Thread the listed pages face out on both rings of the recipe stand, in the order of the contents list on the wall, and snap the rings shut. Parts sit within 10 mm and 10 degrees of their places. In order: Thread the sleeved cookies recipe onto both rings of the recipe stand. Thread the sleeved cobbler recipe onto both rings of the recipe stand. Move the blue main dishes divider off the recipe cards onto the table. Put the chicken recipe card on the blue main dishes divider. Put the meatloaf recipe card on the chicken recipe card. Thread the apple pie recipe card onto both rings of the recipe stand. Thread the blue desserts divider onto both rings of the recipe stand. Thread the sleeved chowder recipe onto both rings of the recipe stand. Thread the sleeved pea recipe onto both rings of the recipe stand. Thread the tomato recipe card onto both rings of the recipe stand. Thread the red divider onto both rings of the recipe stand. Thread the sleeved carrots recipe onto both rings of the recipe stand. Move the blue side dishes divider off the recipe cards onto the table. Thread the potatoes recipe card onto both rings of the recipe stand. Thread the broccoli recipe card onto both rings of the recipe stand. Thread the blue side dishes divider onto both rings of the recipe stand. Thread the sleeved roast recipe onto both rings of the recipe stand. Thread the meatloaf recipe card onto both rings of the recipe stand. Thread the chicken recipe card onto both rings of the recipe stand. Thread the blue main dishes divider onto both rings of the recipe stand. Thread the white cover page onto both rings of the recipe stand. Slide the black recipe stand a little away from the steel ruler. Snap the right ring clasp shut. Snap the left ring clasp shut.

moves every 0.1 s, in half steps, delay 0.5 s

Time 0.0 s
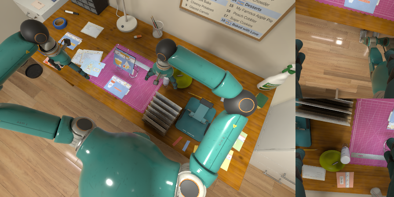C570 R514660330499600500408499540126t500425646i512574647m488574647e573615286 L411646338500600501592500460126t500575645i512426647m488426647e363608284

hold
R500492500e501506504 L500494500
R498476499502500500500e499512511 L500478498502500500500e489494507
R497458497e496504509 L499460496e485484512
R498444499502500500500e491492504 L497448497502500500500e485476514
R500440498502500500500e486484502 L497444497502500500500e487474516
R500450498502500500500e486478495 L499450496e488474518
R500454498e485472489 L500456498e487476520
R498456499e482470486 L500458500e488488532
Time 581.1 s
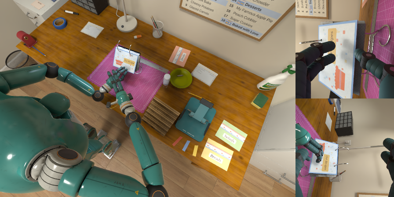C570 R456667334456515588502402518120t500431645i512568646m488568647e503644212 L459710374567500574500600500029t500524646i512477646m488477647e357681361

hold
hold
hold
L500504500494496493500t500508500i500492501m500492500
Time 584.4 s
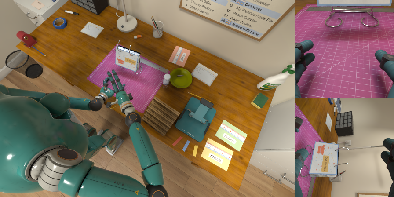C570 R456668334456516588502402518120t500431645i512568646m488568647e503644212 L441726363536540584590507458099t500559645i512443646m488442647e346707323

B533496500
B516498500
hold
hold
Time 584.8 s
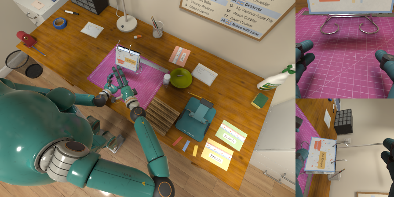C570 R464668342456515589502402518120t500431645i512568646m488568647e508644219 L449726372536540584590507458099t500559645i512443646m488442647e352707330

hold
hold
hold
hold
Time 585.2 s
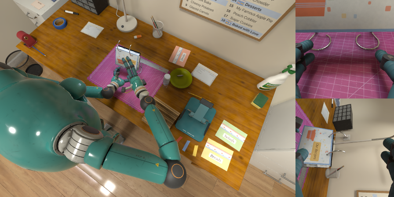C570 R472668353456516588503402519120t500431645i512568646m488568647e518644230 L457727382536540584590507458099t500559645i512443646m488442647e361707342

hold
L504508515e502502493
L510518532500500502500e506502490
L513524544501500504500e511496501
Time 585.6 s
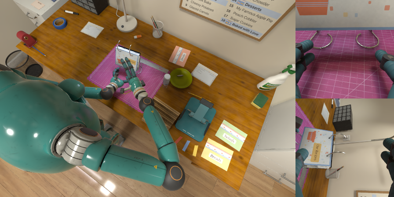C570 R471668352456516588502402519120t500431645i512568646m488568647e518644230 L456727381536540584590507458099t500559645i512443646m488442647e361707341

L514522548e514492515
L513516544500500502500e514494507
L512512532e513498493
L508504514e508498490
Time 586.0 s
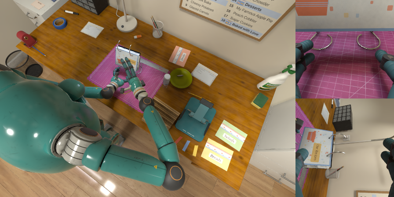C570 R471668352456516588502402518120t500431645i512568646m488568647e518644230 L457728383536540584590507458099t500559645i512443646m488442647e361707341

hold
L500500500
hold
hold
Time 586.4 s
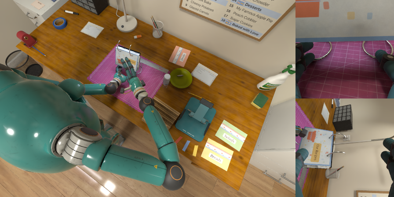C570 R471668352456516588502402519120t500431645i512568646m488568647e518644230 L460732393535540584590509458099t500559645i512443646m488442647e364706341

hold
hold
L500500498
hold
hold
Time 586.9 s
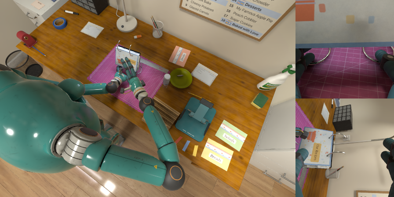C570 R471668352456515588502402518120t500431645i512568646m488568647e518644230 L461732394535540584590509458099t500559645i512443646m488442647e365706340

hold
L500502500
L500506500
L500506500
L500506500
hold
L500504500
L498504499500502500500
L495504495500504500500
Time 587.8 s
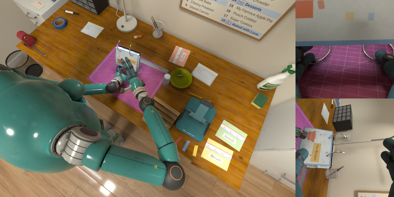C570 R471668352456516588502402518120t500431645i512568646m488568647e518644230 L460733394535540585590509458099t500559645i512443646m488442647e365706340

L489506490500506500500
L482506486500508502500
L477504481500508502500
L474506480498510500500
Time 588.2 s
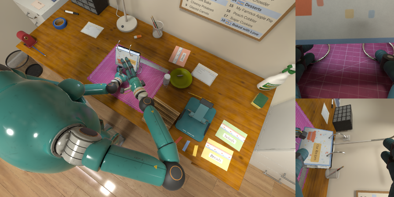C570 R471668352456516588502402518120t500431645i512568646m488568647e518644230 L461733394535540585590509458099t500559645i512443646m488442647e365706340

L474506480498512500500m500500499
L474506480500510502500
L477504481500508502500
L481506484500508500500t500500501m500499500
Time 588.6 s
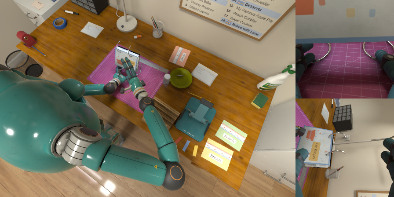C570 R471668352456516588502402518120t500431645i512568646m488568647e518644230 L459733392539539583588510454100t500559645i512443646m488442647e362707340

L487506491
L493506496499502502500
hold
hold
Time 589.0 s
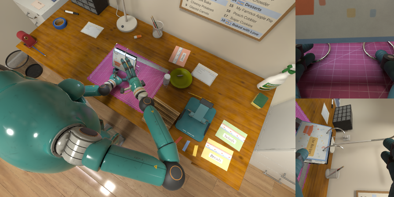C570 R471668352456516588502402518120t500431645i512568646m488568647e518644230 L454733388545540580584510447099t500559645i512443646m488443646e353709339

hold
R504502501496502507500t500496500i500504500m500504500 L493498496t500500499
R508504500490506517500t500494500i500506500m500506500 L489492488
R514508498483512529500 L481490474
